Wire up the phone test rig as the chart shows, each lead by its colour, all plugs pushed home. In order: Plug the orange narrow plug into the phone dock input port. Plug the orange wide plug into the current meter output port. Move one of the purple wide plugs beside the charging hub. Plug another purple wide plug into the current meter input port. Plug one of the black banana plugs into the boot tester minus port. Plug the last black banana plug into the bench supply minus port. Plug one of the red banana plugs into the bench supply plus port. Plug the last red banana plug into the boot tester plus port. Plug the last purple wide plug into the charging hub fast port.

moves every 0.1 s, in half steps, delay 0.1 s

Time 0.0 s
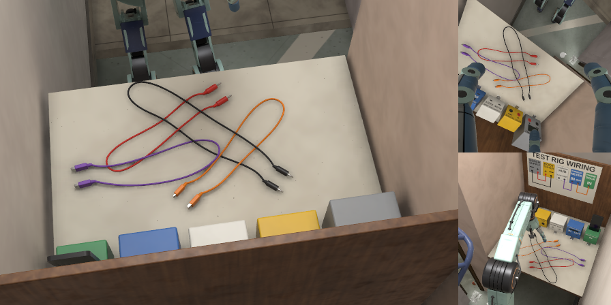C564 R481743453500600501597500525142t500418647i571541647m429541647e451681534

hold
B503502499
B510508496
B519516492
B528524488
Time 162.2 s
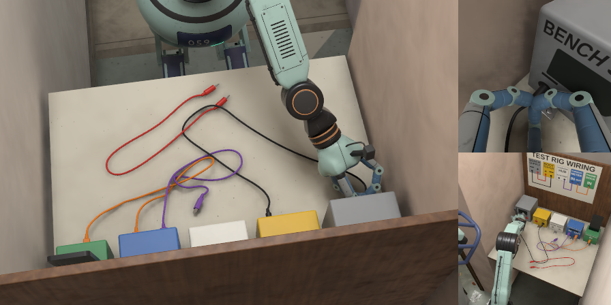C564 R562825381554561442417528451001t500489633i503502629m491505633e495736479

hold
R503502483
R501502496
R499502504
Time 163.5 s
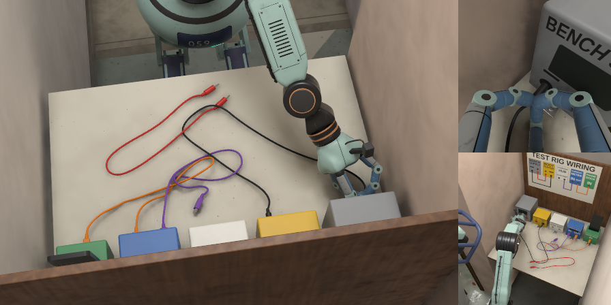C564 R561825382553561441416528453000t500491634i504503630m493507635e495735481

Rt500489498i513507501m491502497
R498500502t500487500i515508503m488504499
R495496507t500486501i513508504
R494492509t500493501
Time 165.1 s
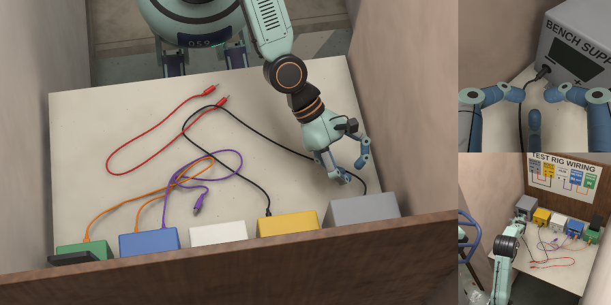C564 R552817394556565447418530450028t500478633i519511633m481511633e487725492

R406490567530482509500
R392494576530482509500
R392500576530482509500
R390502576530482509500
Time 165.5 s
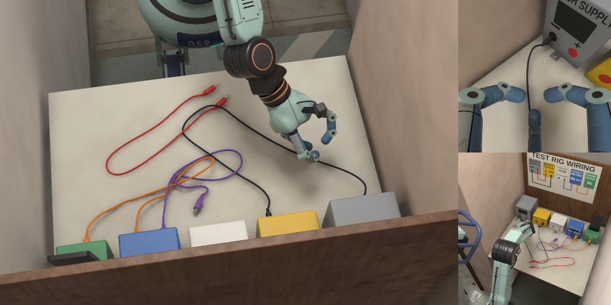C564 R532815409556576468423535447028t500478633i519511633m481511633e479720501

R389504574530480509500
R391508574530480509500
R393510572530482509500
R395514571530482509500
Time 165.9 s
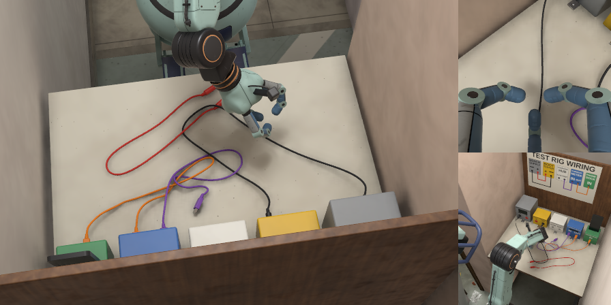C564 R508816426554584493428542445028t500478633i519511633m481511633e475718505

R395518573530480509500
R395526573532478509500
R403532570534478508500
R428538553530482509500
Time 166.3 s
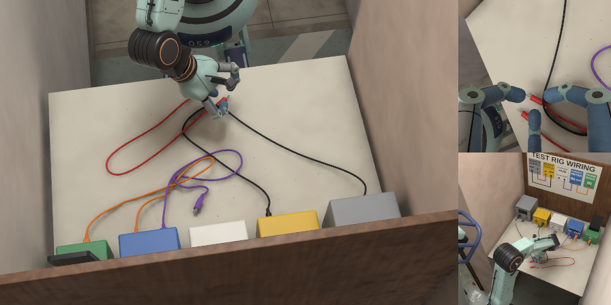C564 R485821442548586519433550445028t500478633i519511633m481511633e472720500

R459536534524484508500
R482524515
R497508505504496501500
hold
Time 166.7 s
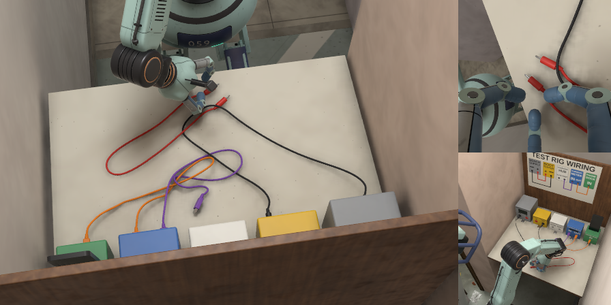C564 R477826449542584534435555447028t500478633i519511633m481511633e470722495

hold
R506506501
R515510503500502500500
R517512503
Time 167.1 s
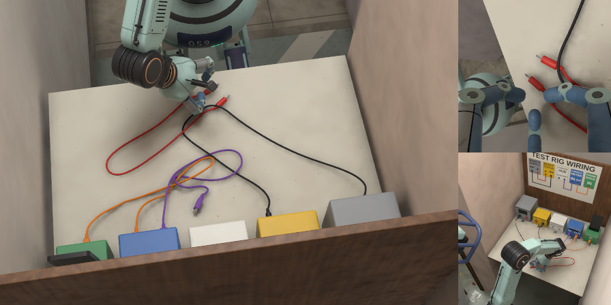C564 R477827449542584535435555447028t500478633i519511633m481511633e470723495

R517512503
R511516502
R504522501
R500522500
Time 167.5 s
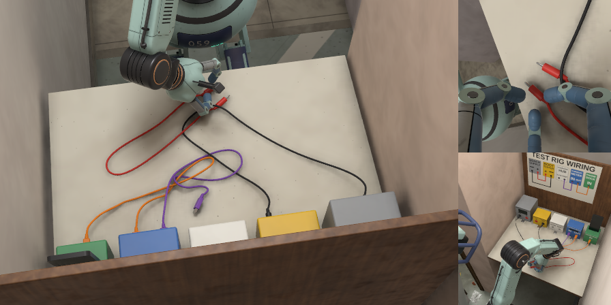C564 R481830450542584535435555447028t500478633i519511633m481511633e471723493

R500516500
R500510500
hold
hold
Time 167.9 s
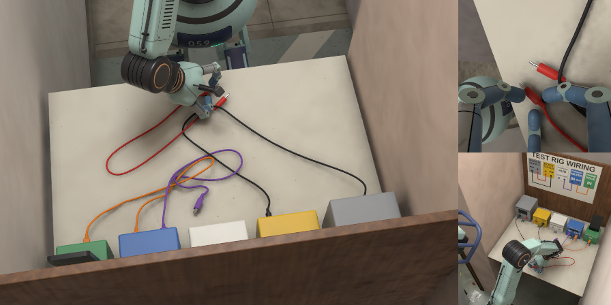C564 R481833450542584534435554447027t500478633i519509632m481510632e470724493

Ri500503501
Rt500502500i498502501m502500500
Rt500505500i496500501m504498500
Rt500505500
Rt500504500i496500501m504498500
Rt500504500i495500500m504498500
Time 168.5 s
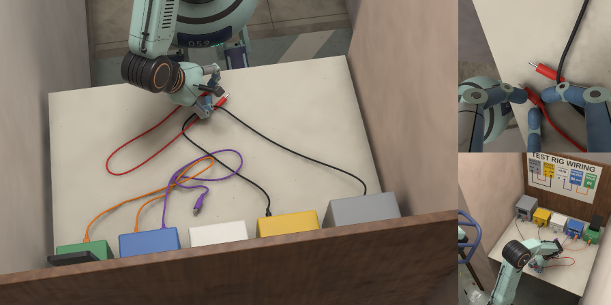C564 R481833450542584533435554447021t500482633i518508632m484509632e471724493

Rt500504500i495500500m504498500
Rt500504500i495499500m504498500
Rt500504500i494499500m504498500
Rt500499500m500501500
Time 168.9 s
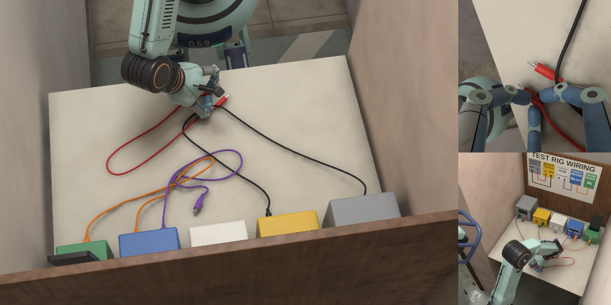C564 R481833450543584533435554447013t500487633i515506633m488507633e471724493

Ri494499500
Ri494499499m500500499
Ri494499500
Ri494500500
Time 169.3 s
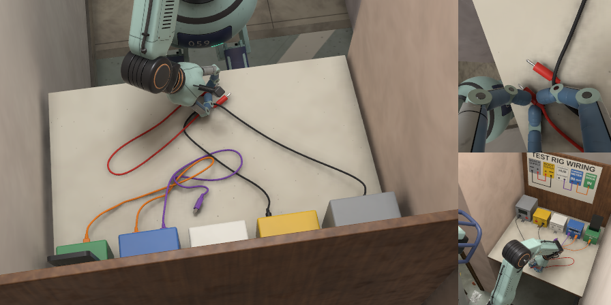C564 R481833450543584534435554447010t500486633i511504633m488507632e470724493

Rt500502499i496501498m502499499
Rt500504498i494500496m505497497
hold
hold
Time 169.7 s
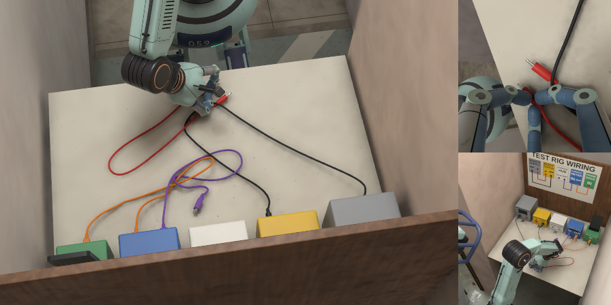C564 R481833450542584534435554447007t500488631i510503632m489506632e470724492

hold
R500504502t500501500
hold
hold
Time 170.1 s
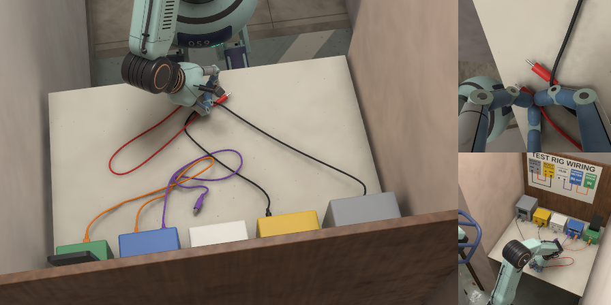C564 R481833450542584534435554447006t500489630i509503632m489506632e470724492

hold
hold
R498498502
R498492502
